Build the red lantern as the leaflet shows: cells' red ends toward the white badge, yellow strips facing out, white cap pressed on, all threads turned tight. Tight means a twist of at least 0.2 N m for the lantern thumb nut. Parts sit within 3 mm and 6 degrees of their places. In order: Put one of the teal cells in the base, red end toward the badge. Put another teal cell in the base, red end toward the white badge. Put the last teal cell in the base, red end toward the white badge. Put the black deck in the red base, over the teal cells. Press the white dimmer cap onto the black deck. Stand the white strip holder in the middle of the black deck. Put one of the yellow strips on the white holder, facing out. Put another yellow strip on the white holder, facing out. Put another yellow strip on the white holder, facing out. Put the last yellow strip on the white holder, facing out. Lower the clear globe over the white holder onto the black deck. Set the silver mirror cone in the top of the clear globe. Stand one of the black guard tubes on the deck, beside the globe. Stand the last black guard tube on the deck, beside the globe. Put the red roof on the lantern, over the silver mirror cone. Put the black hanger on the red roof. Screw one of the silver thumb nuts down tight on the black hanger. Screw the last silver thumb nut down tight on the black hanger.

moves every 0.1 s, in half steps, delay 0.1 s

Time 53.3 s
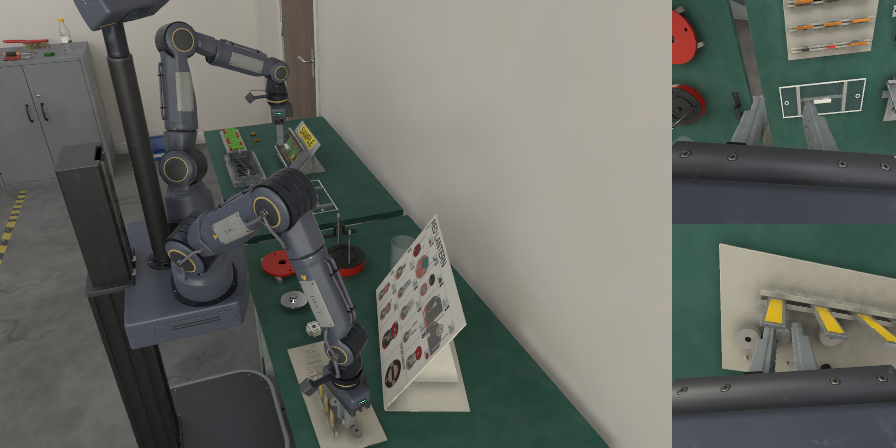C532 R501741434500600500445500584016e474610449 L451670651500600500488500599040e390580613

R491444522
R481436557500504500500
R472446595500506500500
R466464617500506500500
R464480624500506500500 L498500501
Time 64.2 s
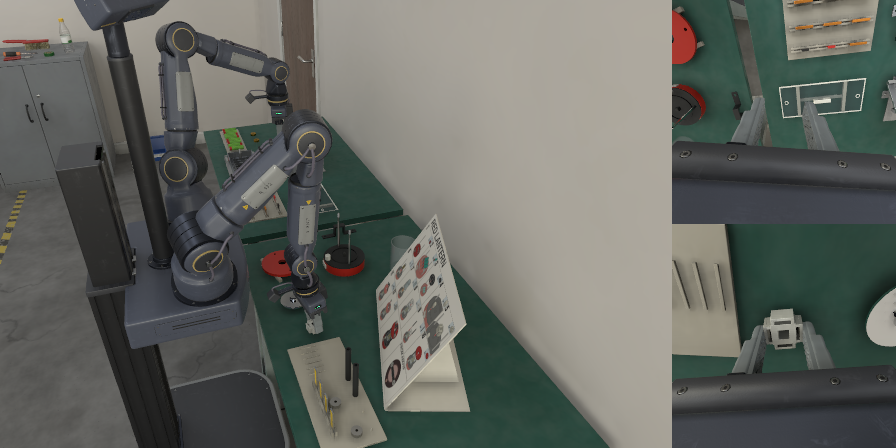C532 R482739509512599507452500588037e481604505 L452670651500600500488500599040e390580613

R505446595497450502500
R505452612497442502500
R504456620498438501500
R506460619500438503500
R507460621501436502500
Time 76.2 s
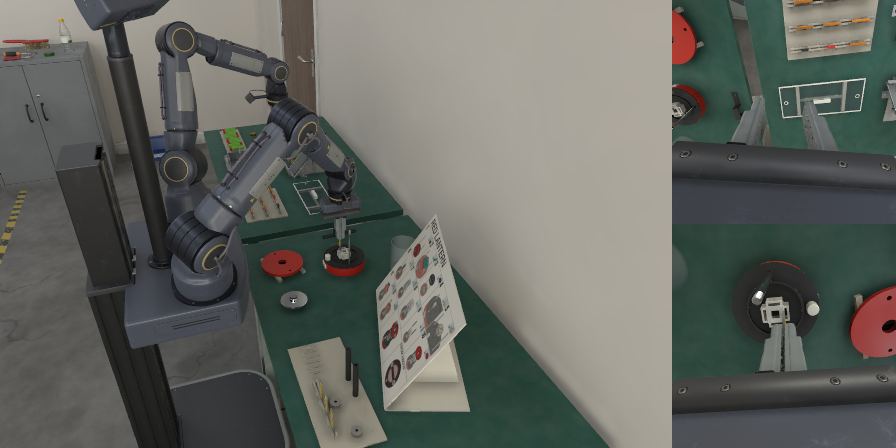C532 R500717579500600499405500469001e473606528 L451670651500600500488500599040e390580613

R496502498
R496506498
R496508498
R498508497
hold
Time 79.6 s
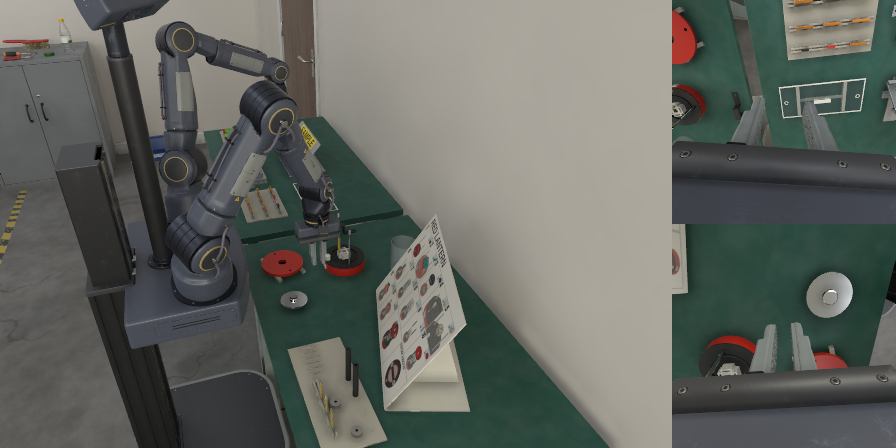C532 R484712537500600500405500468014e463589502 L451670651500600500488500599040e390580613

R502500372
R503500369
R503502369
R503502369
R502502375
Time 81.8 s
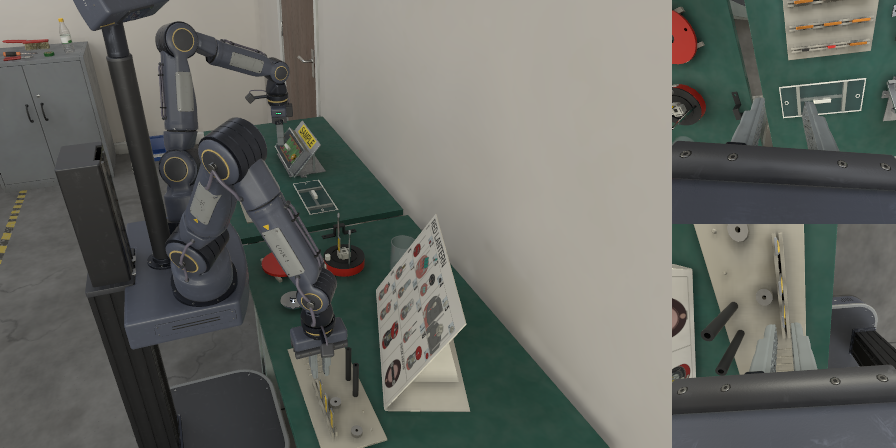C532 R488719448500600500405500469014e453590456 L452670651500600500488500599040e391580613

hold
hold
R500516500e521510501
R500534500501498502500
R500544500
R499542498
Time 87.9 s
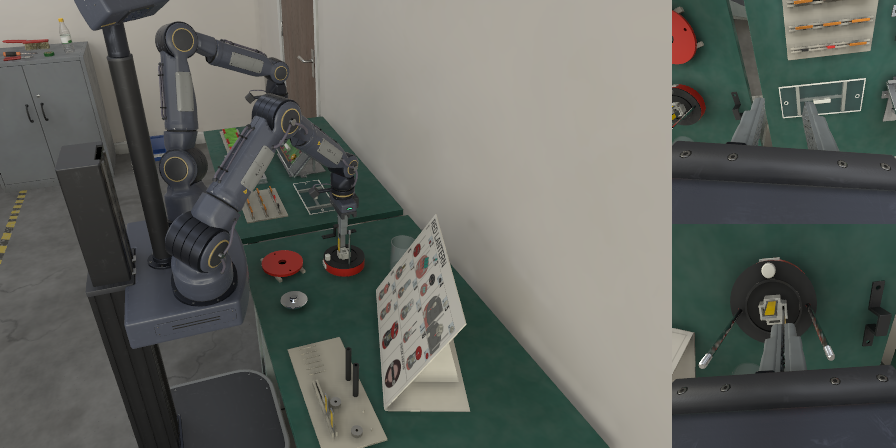C532 R502717584500600500468500595001e463606539 L451670651500600500488500599040e390580613

hold
hold
R499504498500502500500
R497510500
R497512500500502500500
R499510498
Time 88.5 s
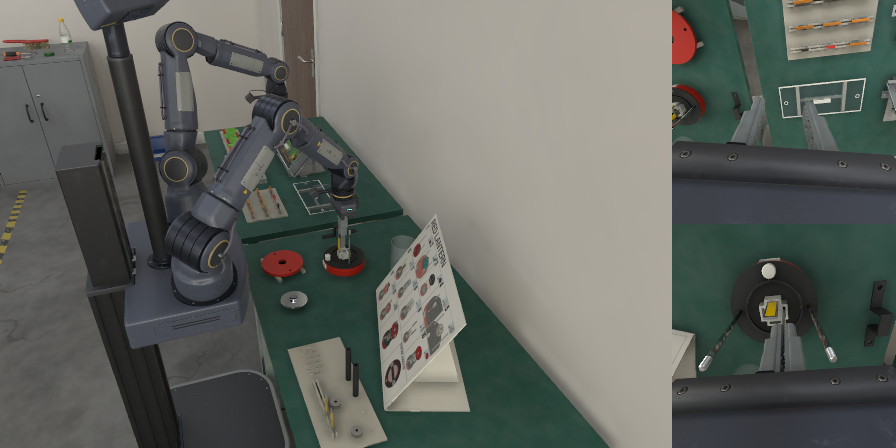C532 R502718584500600500468500595001e463607540 L451670651500600500488500599040e390580613

hold
hold
hold
R498506497
R498512497
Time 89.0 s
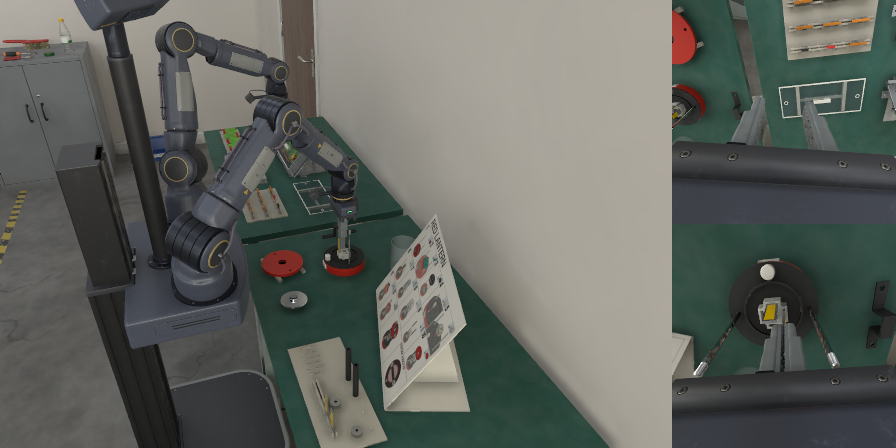C532 R502720584500600500469500595001e463608540 L451670651500600500488500599040e390580613

R499514498
R499510498
hold
R498500497
hold
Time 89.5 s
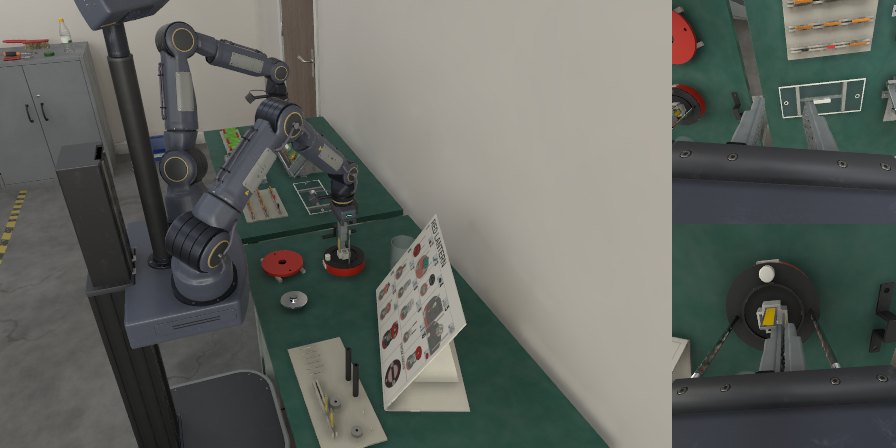C532 R502722584500600500469500595001e464609541 L451670651500600500488500599040e390580613

R499500498500498500500
hold
hold
R499500498500500500513
hold
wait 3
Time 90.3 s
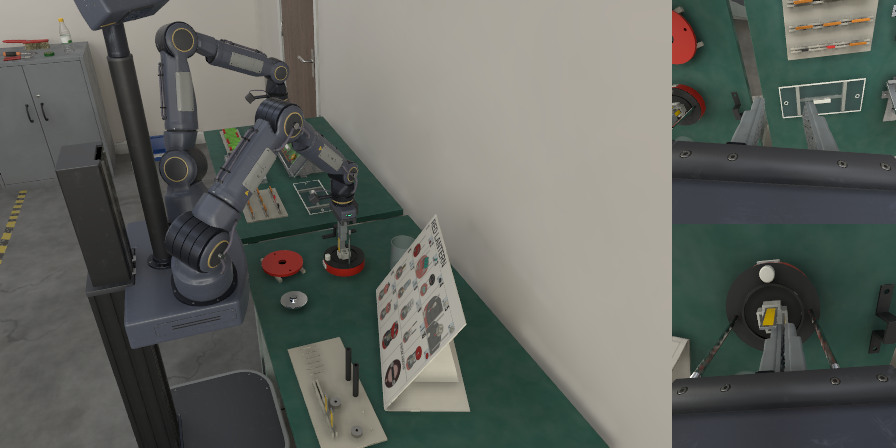C532 R501722584500600500468500595001e464609541 L451670651500600500488500599040e390580613

hold
R499492496
R499468496
R493446490502502499500
R463446465502512499500
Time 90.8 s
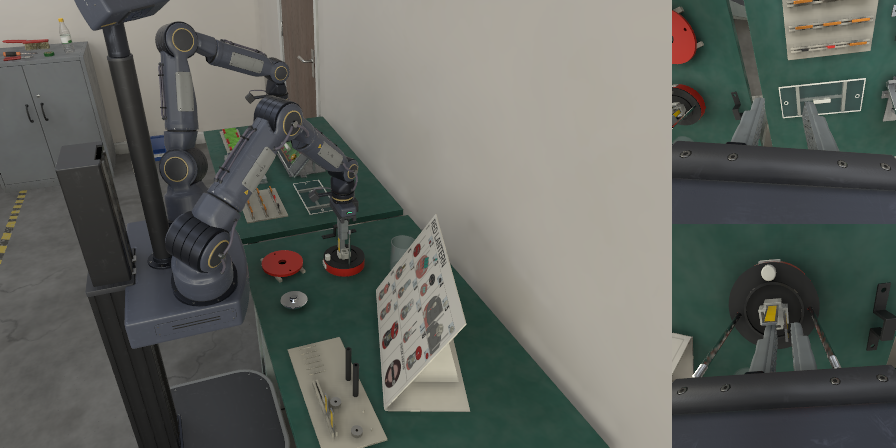C532 R502718584500600500468500595014e463608540 L451670651500600500488500599040e390580613

R438460432500522500500
R434480404500532500500
R447494385498536501500
R466502377500538503500
R480502372500540500500
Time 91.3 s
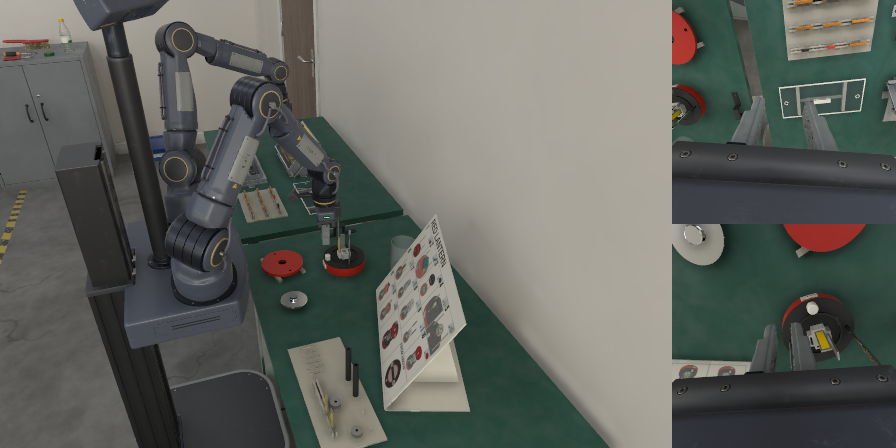C532 R488712559500600501496499600014e453591525 L451670651500600500488500599040e390580613

R490502369500540500500
R493500369498540501500
R498502370498540501500
R501502370498540501500
R502502372498538501500
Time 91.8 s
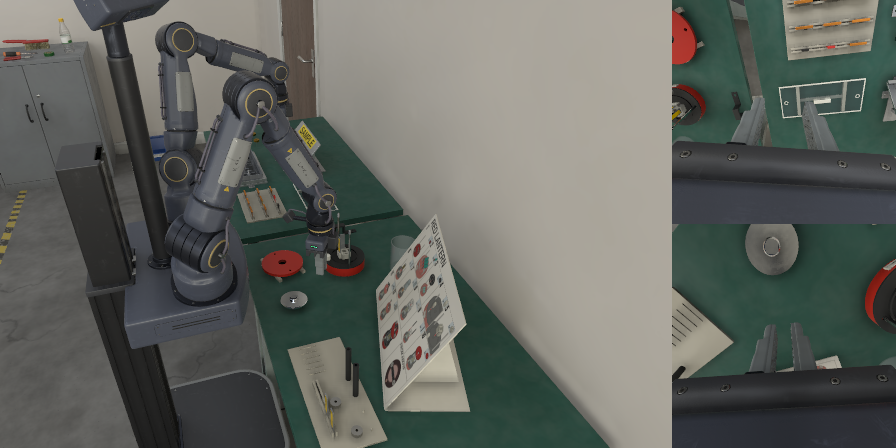C532 R487712527500600501530499595014e453585511 L451670651500600500488500599040e390580613

R502502372499538498500
R503502369499540498500
R503502369498540501500
R503502369498538501500
R503502369498540501500
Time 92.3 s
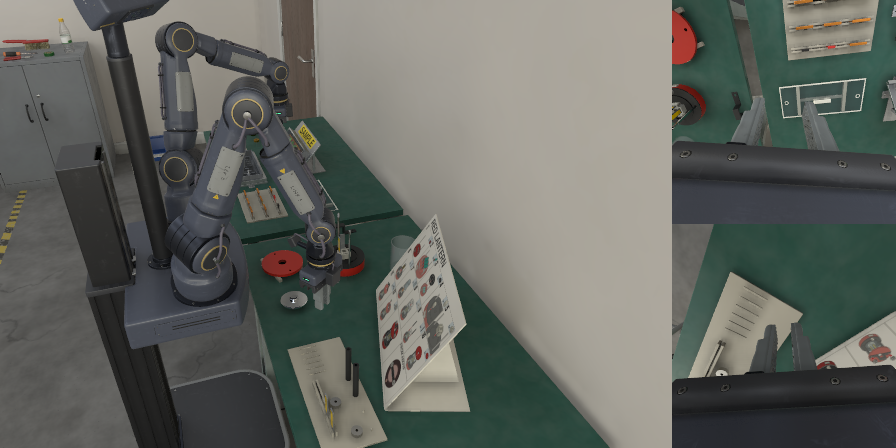C532 R488713493499600501562500579014e455583493 L451670651500600500488500599040e390580613

R504500371497540500500
R502502372499538498500
R502504372499538498500
R502506372498538501500
R503510379498538501500e532524463
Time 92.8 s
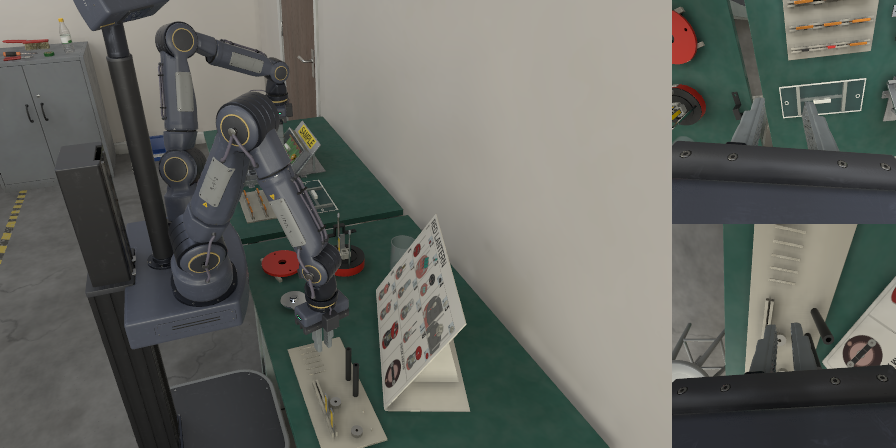C532 R489714459500600501586500551014e457585477 L451670651500600500488500599040e390580613

R503516392499534498500e537528466
R501520423499522498500e532528473
R499522453498514501500e524524479
R499514483e514514489
Re505504496
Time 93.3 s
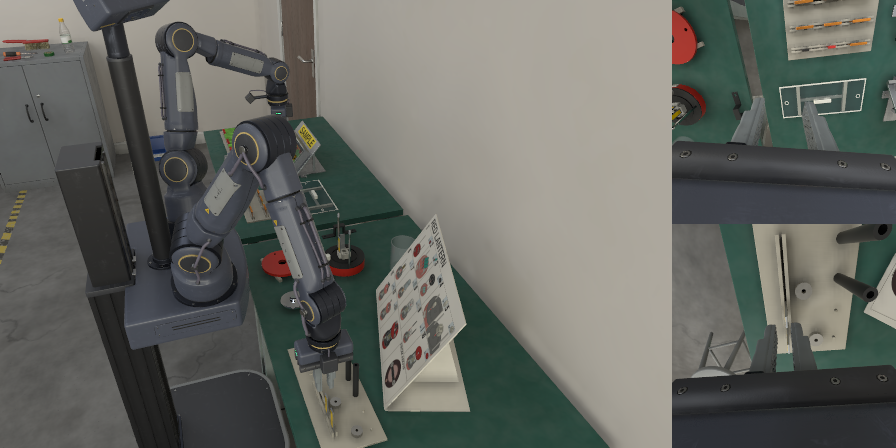C532 R490719438499600500595501531014e465592468 L451670651500600500488500599040e390580613

hold
R497498500
hold
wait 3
R497498502
hold
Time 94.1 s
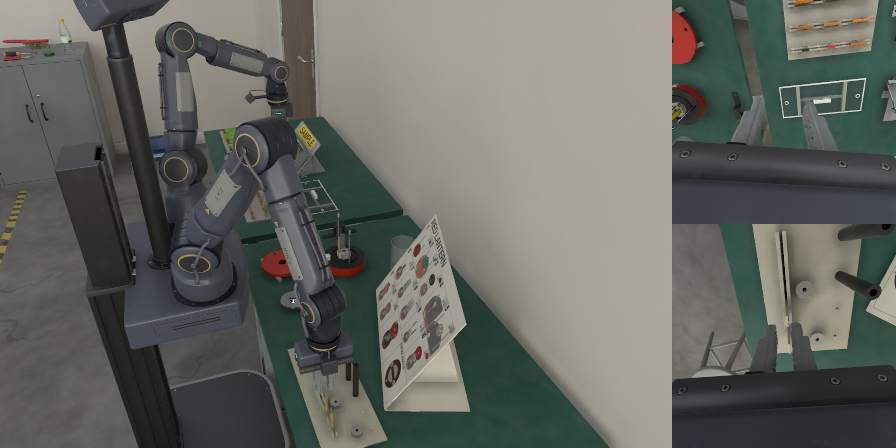C532 R490719438499600500595501531014e465593468 L452670651500600500488500599040e390580613

R498500501
R498500501
hold
hold
R502516499500500497500
R504534499
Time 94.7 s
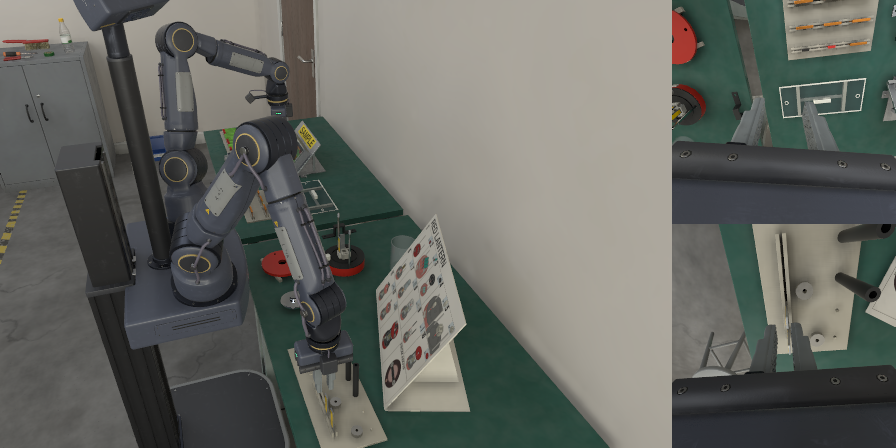C532 R490719438499600500595501531014e465592468 L452670651500600500488500599040e390580613

R503540500
R500538500
R500530500
R500520500
hold
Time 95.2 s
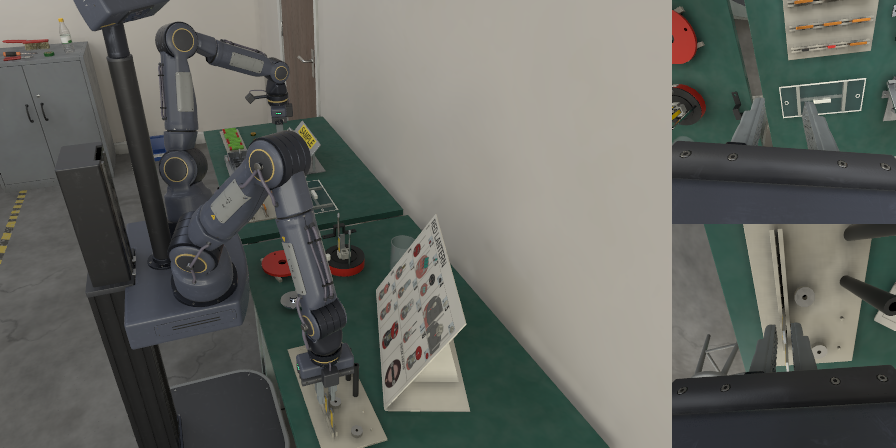C532 R491729438500600500595500531014e472599464 L452670651500600500488500599040e390580613

R497500500
R497498500
R497498500500500500494
hold
hold
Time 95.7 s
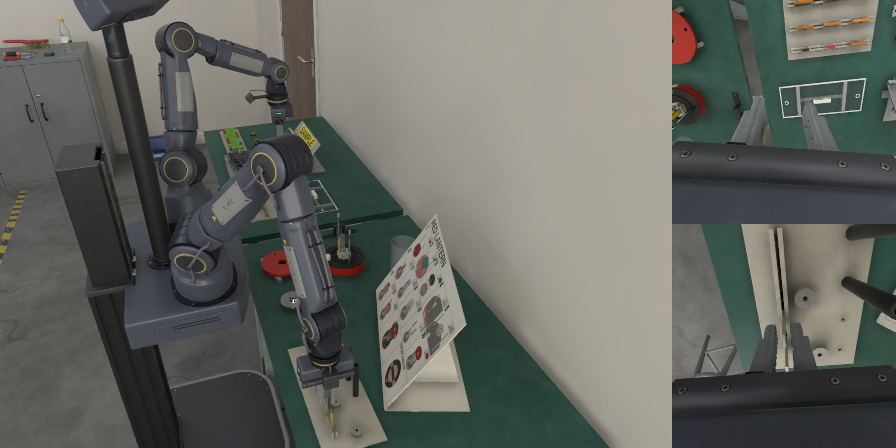C532 R491730438500600500595500531014e472599463 L451670651500600500488500599040e390580613

hold
R498500501500500500497
hold
R498500501500500500497
hold
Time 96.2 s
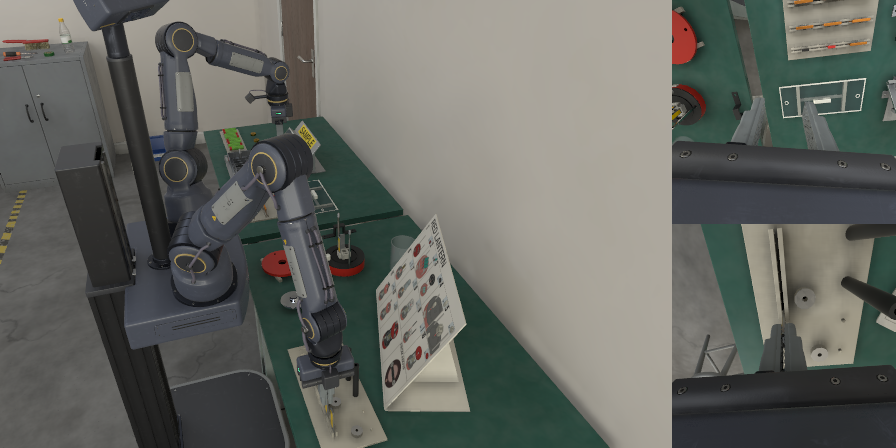C532 R491730438500600500595500531001e472599463 L451670651500600500488500599040e390580613

hold
hold
R498470501
R499440511502496499500
R497426548500484497500
R496430586500472500500
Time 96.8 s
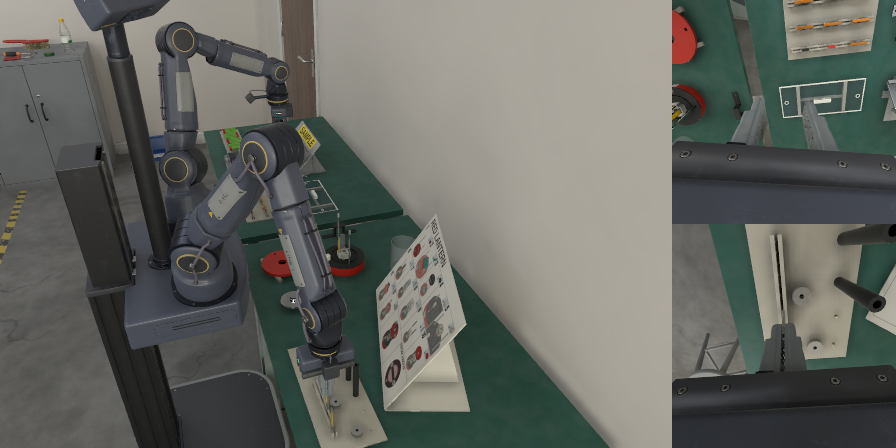C532 R491722440501600500594499533001e468595466 L452670651500600500488500599040e390580613

R497444614498464501500
R495462625498460501500
R493476629500458500500
R494480630500458500500e474480555
R494482630500458500500e481486557
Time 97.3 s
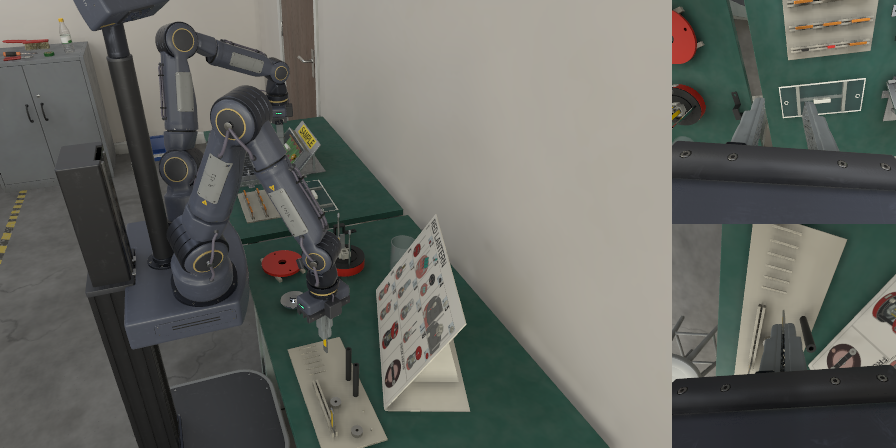C532 R490710472501600500577500563001e454583480 L452670651500600500488500599040e390580613

R497484634501458502500e483490556
R496484632503458500500e485496552
R496484632503456500500e486496554
R496484632500456500500e490500556
R496484629500458500500e493504553
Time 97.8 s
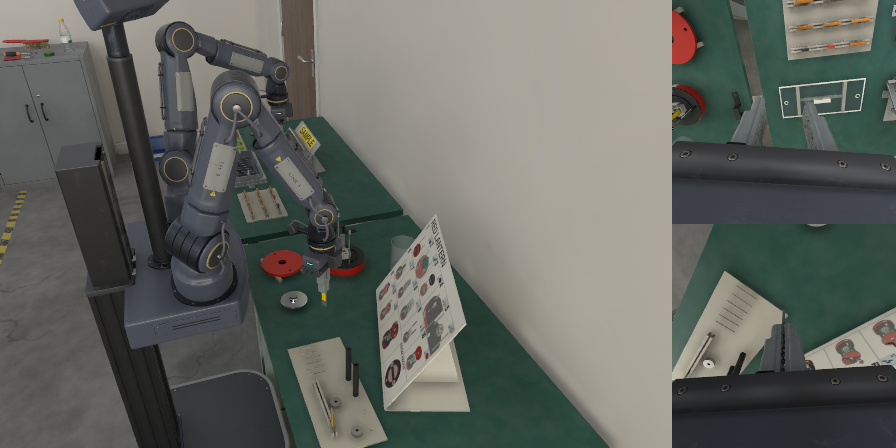C532 R489706507500600500547500588001e449581496 L451670651500600500488500599040e390580613

R498484632503458500500e494506555
R500484631503458500500e498510557
R501484633502456499500
R506484632500456500500
R513484631501458502500
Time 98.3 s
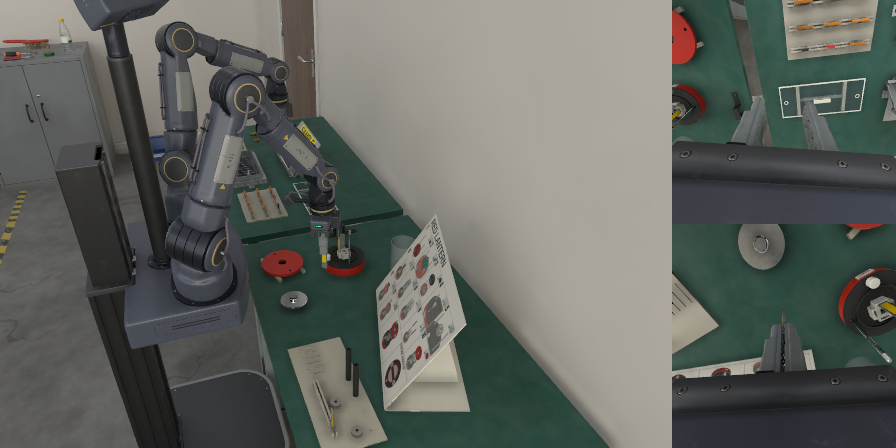C532 R488702542501600499509501600001e447583511 L451670651500600500488500599040e390580613

R523484629503458500500
R545492614503460500500
R564504600502464499500
R562544571500474500500
R544580541502484499500
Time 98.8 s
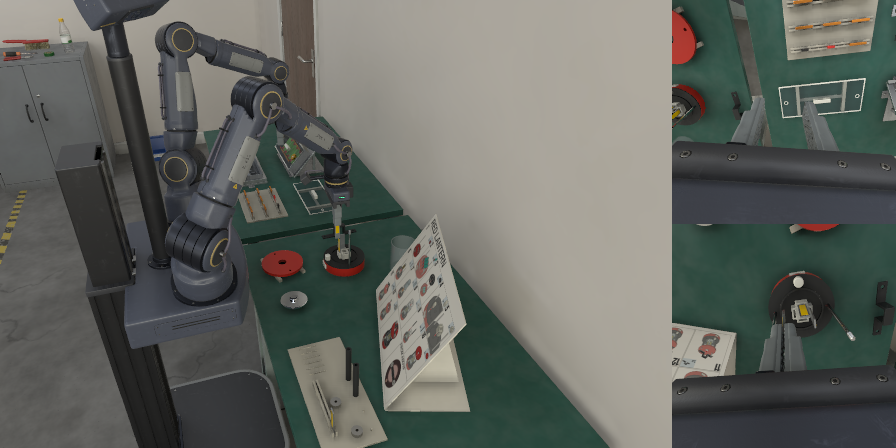C532 R499701574501600500473501596001e454593528 L451670651500600500488500599040e390580613

R523580517
R508558504
R502528496502500499500
hold
R499500496
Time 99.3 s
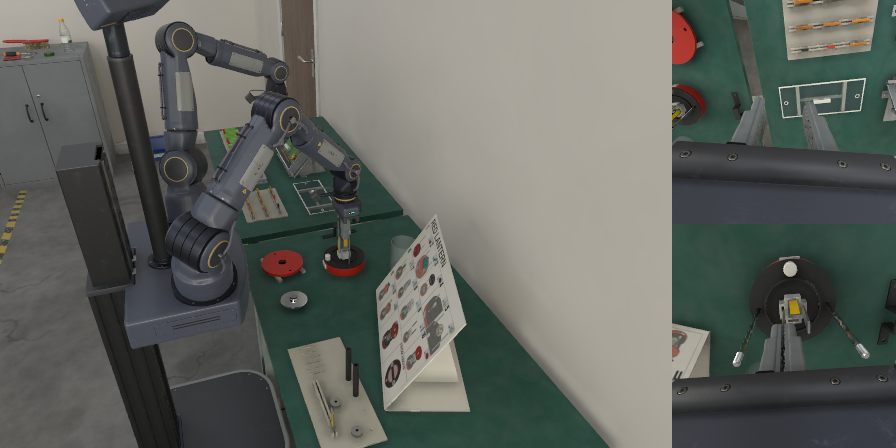C532 R504717578501600500468500595001e463604537 L451670651500600500488500599040e390580613

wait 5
R499498496
hold
hold
hold
R499504498501502502500
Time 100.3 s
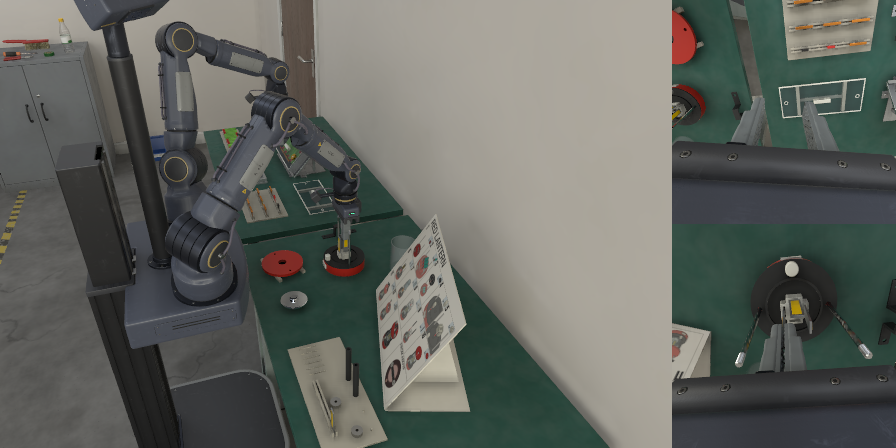C532 R504717577501600500468500595001e463604536 L451670651500600500488500599040e390580613

R498510497500504503500
R498512497
R499510498
hold
hold
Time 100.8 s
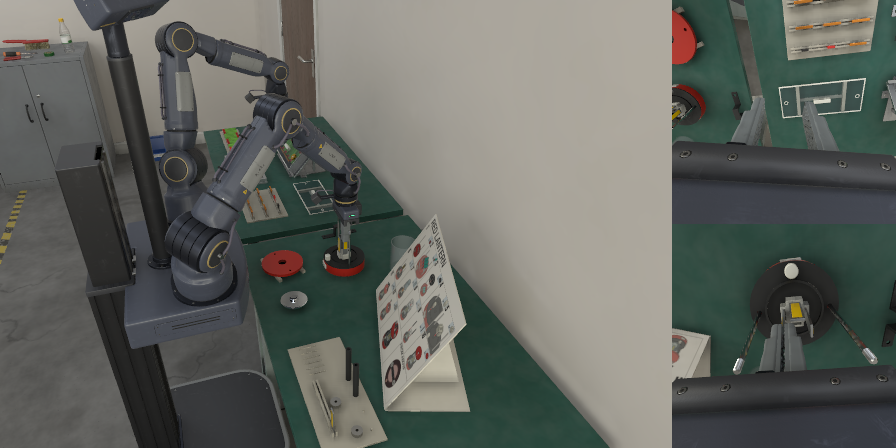C532 R504718577500600500470500595001e464605537 L451670651500600500488500599040e390580613

hold
R499496498
R499488498
R499488498
hold
hold
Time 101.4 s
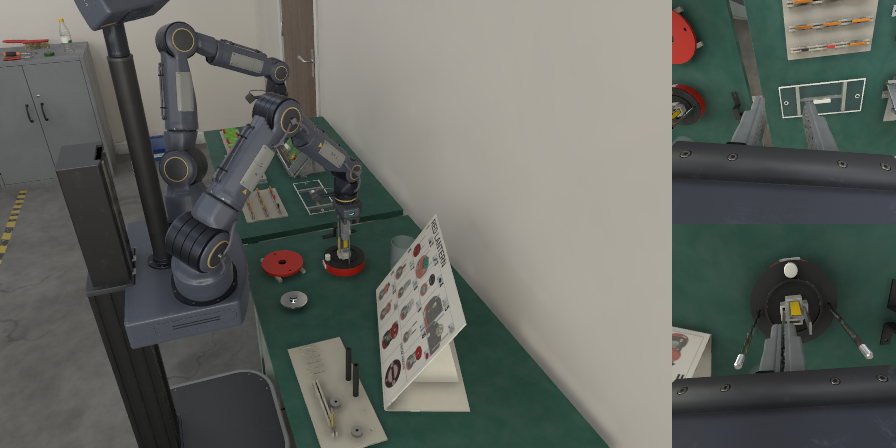C532 R504717577499600500470500595001e463605537 L451670651500600500488500599040e390580613

R500498497
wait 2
R499502498
R497508500
R497510500
R498508497
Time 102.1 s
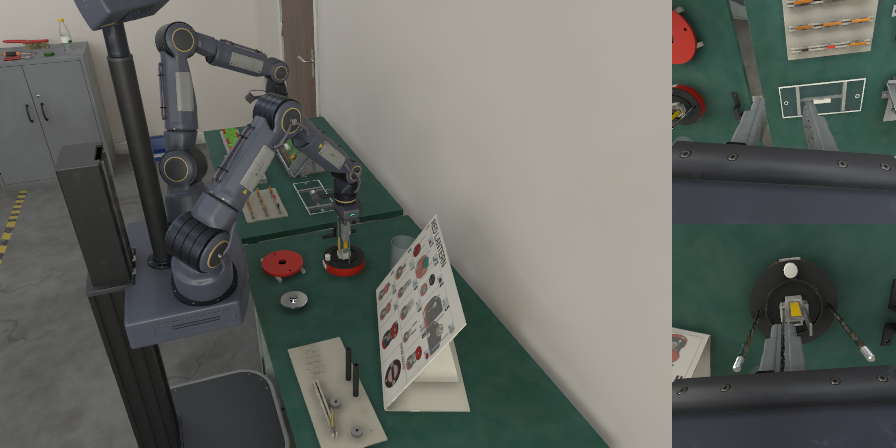C532 R504718577500600500470500595001e464605537 L451670651500600500488500599040e390580613

hold
hold
R499500498
hold
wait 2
R499504498
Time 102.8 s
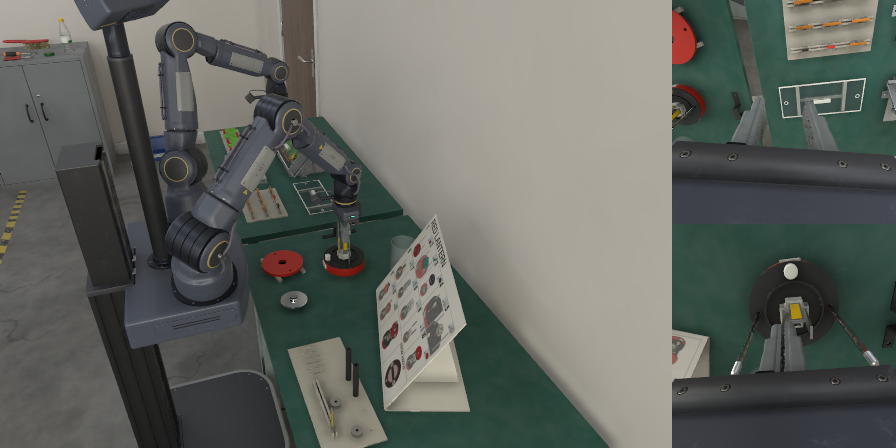C532 R503719577500600500470500595001e464606537 L451670651500600500488500599040e390580613

R499510498500498500500
R499512498
R500512497
hold
hold
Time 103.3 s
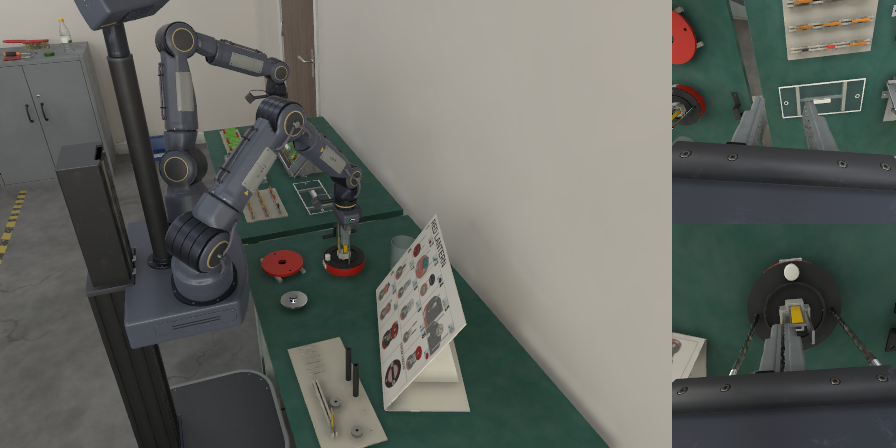C532 R504722577499600500469500595001e465607538 L451670651500600500488500599040e390580613

hold
R498498497502500499513
hold
R499498498
hold
hold
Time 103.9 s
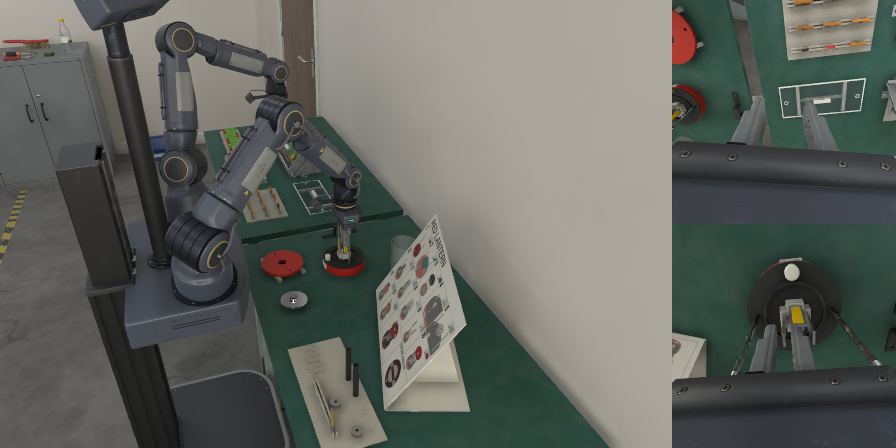C532 R504722577500600500469500595014e465607538 L451670651500600500488500599040e390580613

hold
R498484497
R498458497
R472444486500504500500
R432452467500510500500
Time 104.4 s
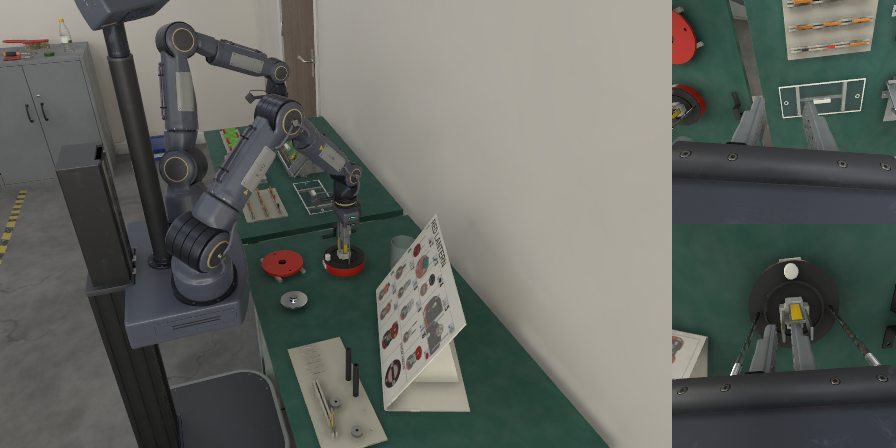C532 R503718577500600500469500595014e464605537 L451670651500600500488500599040e390580613

R401470450500516500500
R394486438500520500500
R406498421498526501500
R430502400498532501500
R454502381498536501500
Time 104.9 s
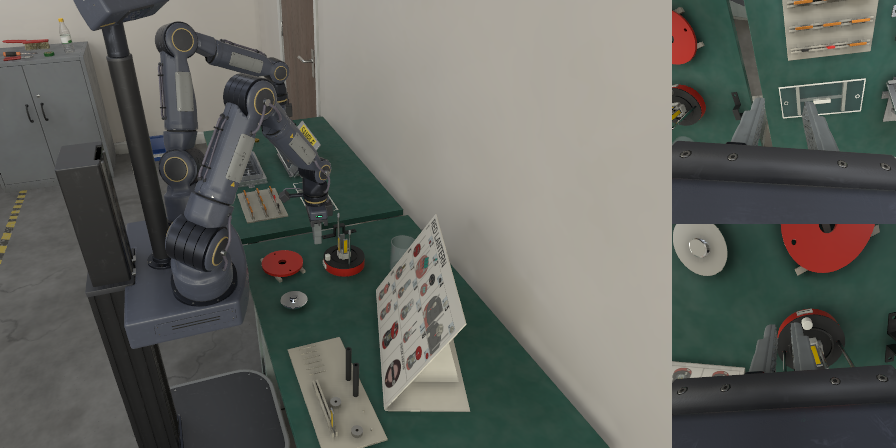C532 R481711563500600500485500599014e449590528 L451670651500600500488500599040e390580613

R478500376500536500500
R495502372500538500500
R505502372500538500500
R514502373498538501500
R518502370498538501500
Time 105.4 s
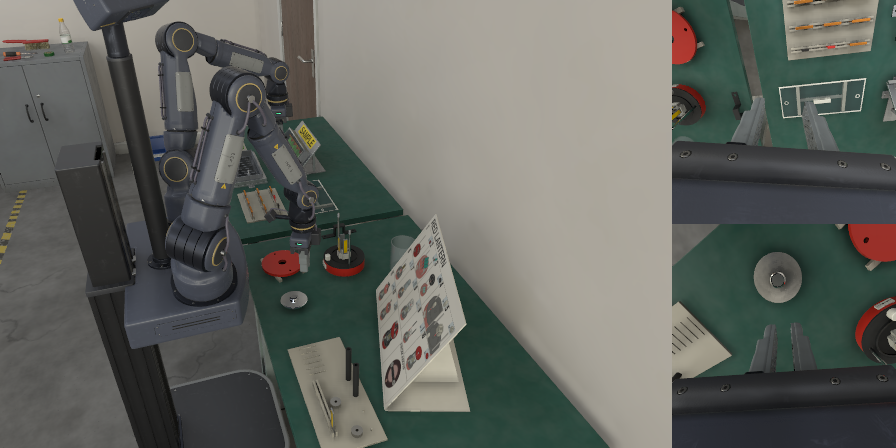C532 R476712531500600501519499598014e447583511 L451670651500600500488500599040e390580613

R520502371500538500500
R521502370499538498500
R522502372497536500500
R522502372497536500500
R523502369497538500500
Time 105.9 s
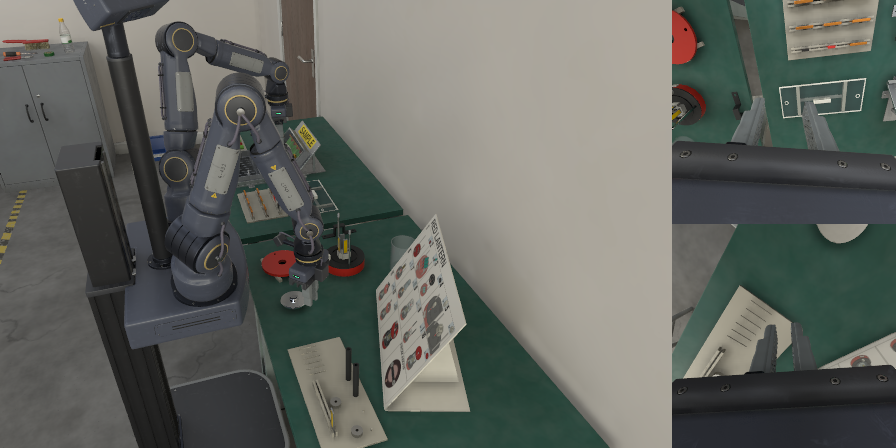C532 R481713497500600501552499586014e452582492 L451670651500600500488500599040e390580613

R522502372499538498500
R522500372500538500500
R523500369498538501500
R522502372497536500500
R522506372497536500500
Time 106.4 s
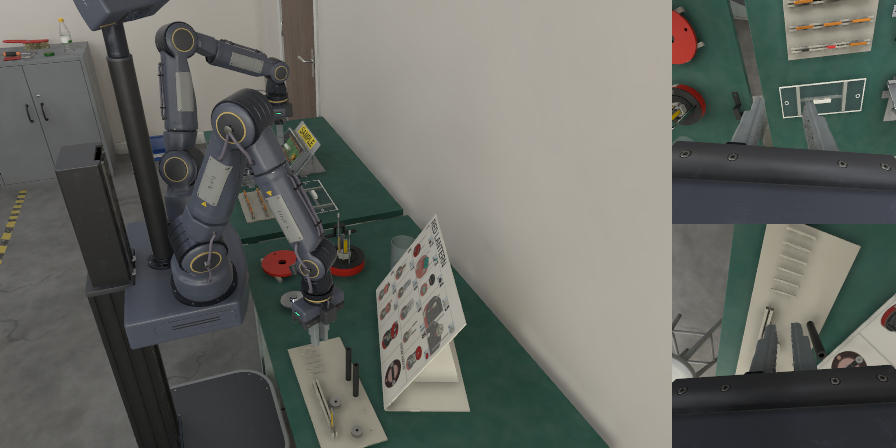C532 R487713463500600501578500562014e455585477 L451670651500600500488500599040e390580613

R519510377500536500500
R518514383500536500500
R514518406499528498500
R509522440499516498500
R504518472499508498500
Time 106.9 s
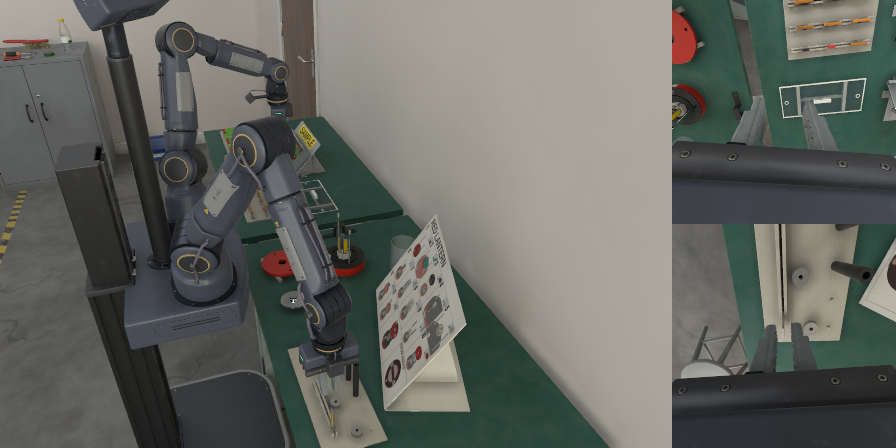C532 R493717432500600501594500535014e465593466 L452670651500600500488500599040e390580613

R500508490
hold
hold
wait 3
R498498501
R498498504
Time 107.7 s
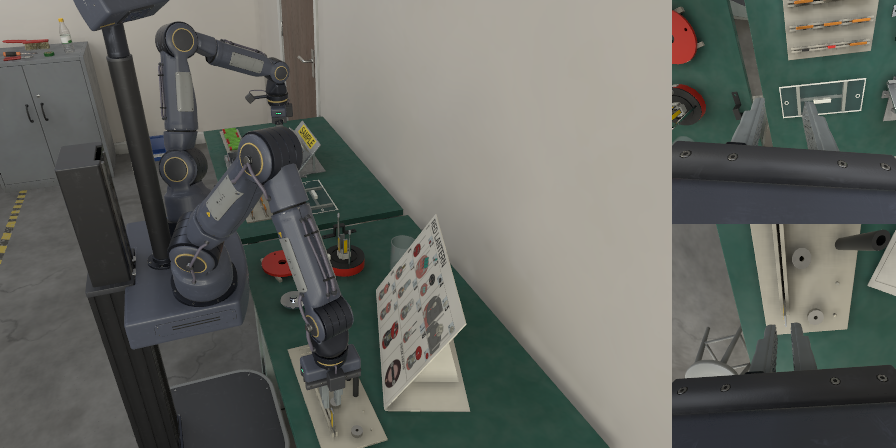C532 R494719428500600500595500531014e468596464 L452670651500600500488500599040e390580613

hold
hold
hold
R499516498
R500534497500502500500
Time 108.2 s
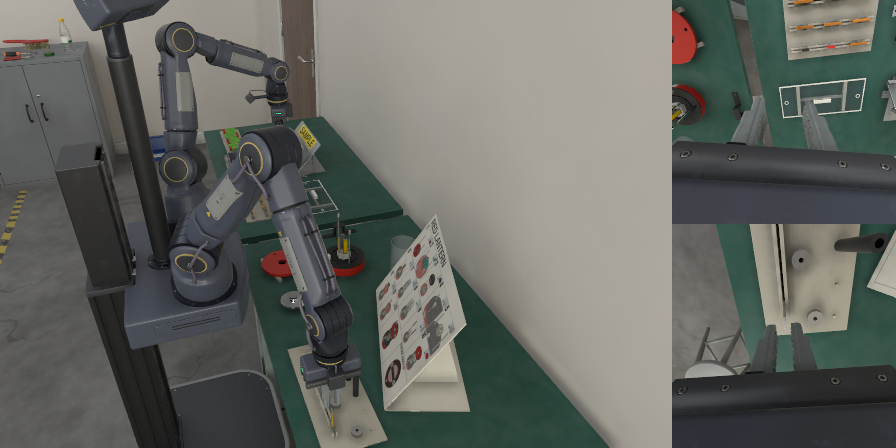C532 R494719429500600500595500531014e468595464 L451670651500600500488500599040e390580613

R500542497
R500538500
R498530501500500500500
R497520500
R498508501
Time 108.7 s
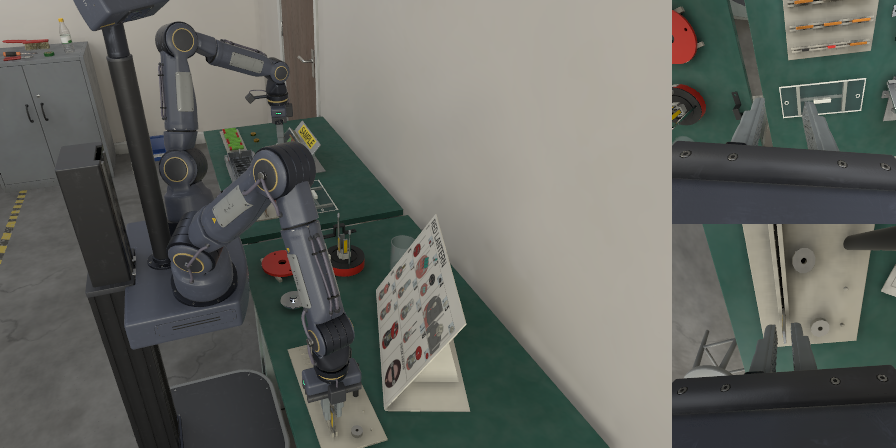C532 R494729429500600500595500530014e473602461 L452670651500600500488500599040e390580613

hold
hold
R497498500500500500494
hold
hold
R498498501500500500497
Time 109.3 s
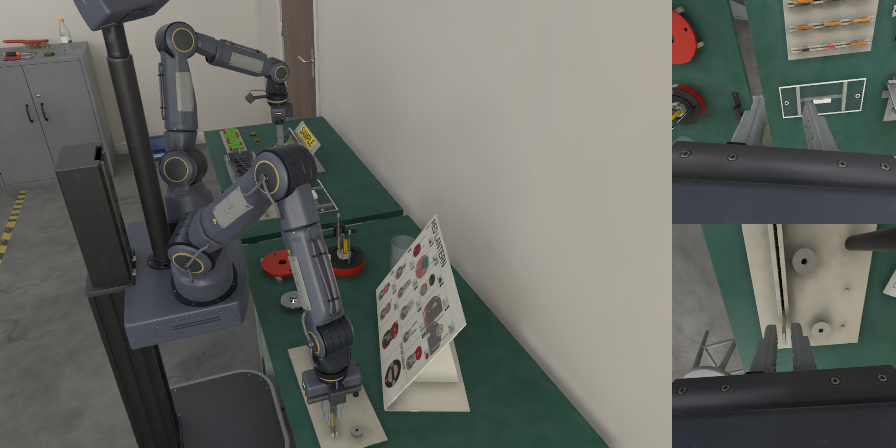C532 R494730429500600500595500531007e474603460 L452670651500600500488500599040e390580613

hold
R497500500500500500497
R499500498
hold
hold
